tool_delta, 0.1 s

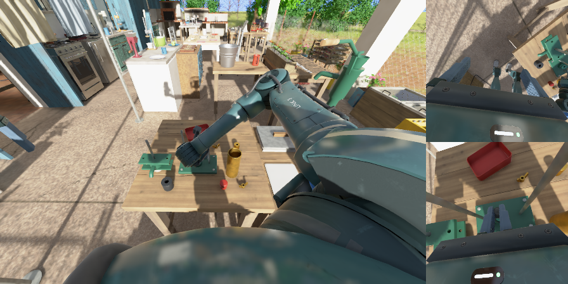R -76 467 430, -1 71 71, 100 1 1, 12. L -485 236 201, 0 100 0, 82 0 58, 110. Base. Head -35 43. Camera 565, 0 69 73, 100 0 0

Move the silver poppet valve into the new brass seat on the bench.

R535501468505500495489 L500500500 B500500500
